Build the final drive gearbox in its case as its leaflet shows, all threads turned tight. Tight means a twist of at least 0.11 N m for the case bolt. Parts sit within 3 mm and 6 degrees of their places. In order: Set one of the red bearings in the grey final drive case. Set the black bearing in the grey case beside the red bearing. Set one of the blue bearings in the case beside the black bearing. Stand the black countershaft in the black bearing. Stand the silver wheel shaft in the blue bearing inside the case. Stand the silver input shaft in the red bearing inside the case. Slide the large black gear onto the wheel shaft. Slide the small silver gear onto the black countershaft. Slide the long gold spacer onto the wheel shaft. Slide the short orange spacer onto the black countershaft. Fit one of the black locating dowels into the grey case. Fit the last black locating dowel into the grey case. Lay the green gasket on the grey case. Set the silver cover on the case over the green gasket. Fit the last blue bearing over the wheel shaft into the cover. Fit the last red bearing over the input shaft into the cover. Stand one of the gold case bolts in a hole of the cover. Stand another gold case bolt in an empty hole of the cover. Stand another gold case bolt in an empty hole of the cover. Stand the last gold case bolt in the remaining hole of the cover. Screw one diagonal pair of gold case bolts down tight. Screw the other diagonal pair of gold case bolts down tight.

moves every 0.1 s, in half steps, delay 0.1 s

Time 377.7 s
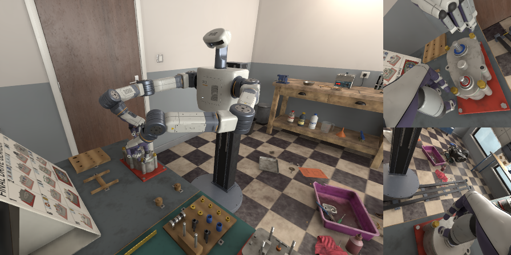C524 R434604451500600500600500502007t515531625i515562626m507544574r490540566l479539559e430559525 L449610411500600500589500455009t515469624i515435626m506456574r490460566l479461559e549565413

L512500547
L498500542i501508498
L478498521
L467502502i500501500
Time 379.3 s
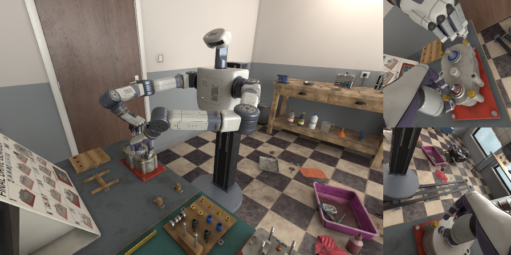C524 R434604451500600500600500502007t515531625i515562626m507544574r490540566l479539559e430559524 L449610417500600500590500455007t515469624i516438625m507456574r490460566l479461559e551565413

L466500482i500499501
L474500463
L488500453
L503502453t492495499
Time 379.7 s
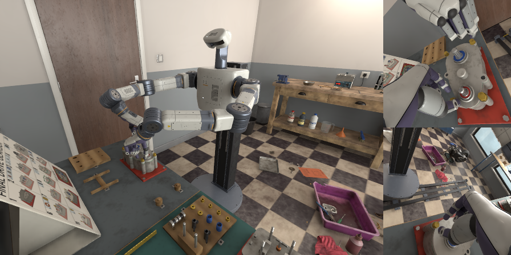C524 R435604452500600500600500502007t515531625i515562626m507544574r490540566l479539559e430559524 L444610412501600500589500455012t520474625i516437626m506456574r490460566l479461559e543565416

L517504475t493494498
L532502500t499498499
L536498525e547496481
L529498539t501501501
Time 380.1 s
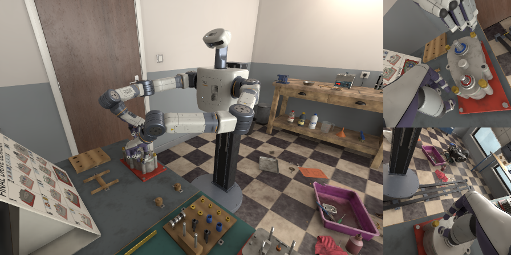C524 R434604452500600500600500502007t515531625i515562626m507544574r490540566l479539559e430559525 L448611410500600500589500455006t514468624i515437626m506456574r490460566l479461559e546565414

L512502547
L496504541i501509498
L475500522
L462500513i500501500
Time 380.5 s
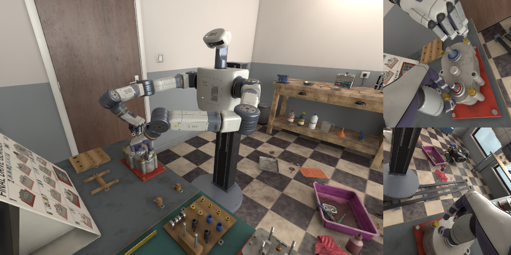C524 R434604451500600500600500502007t515531625i515562626m507544574r490540566l479539559e430559524 L449611417500600500590500456007t515469625i515438625m507456574r490460566l479461559e551565413

L463500487i500499500
L470502465
L491502453
L508502450t492496498
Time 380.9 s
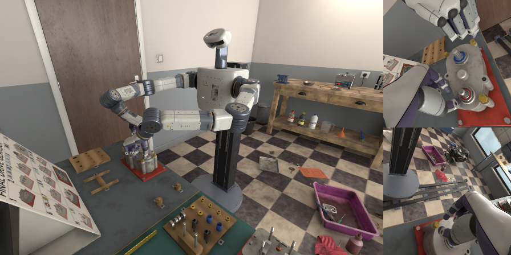C524 R435604452500600500600500502007t515531625i515562626m507544574r490540566l479539559e430559525 L443610415501600501589500455011t527473625i515438625m506456574r490460566l479461559e543565416

L525504464t486494498
L536506493t494496498e544500482
L539500522t498500500e548494480
L529496539e539496486
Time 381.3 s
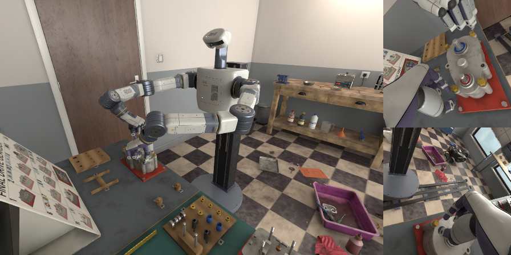C524 R434605451500600500600500502007t515531625i515562626m507544574r490540566l479539559e430559524 L449611410500600500589500455006t514468623i515437625m506456574r490460566l479461559e547565414

L506500545t501501501
L490500536i502510498
L482488509500500500500
L483476493i500501500
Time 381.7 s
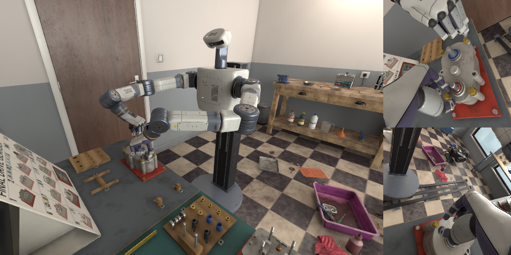C524 R434604452500600500600500502007t515531625i515562626m507544574r490540566l479539559e430559524 L449611416500600500589500455007t515469624i516438625m507456574r490460566l479461559e550565413

L488468479500492500500
L490470479500486500500
L495480487
L498492496500496500500
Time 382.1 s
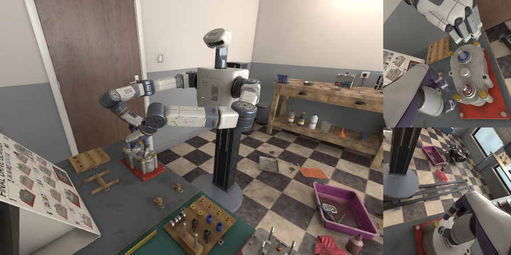C524 R434604452500600500600500502007t515531625i515562626m507544574r490540566l479539559e430559524 L446605413500600500592500461007t515469625i516438625m506456574r490460566l479461559e548562413

hold
hold
L502516504500508500500
L503530507500514500500
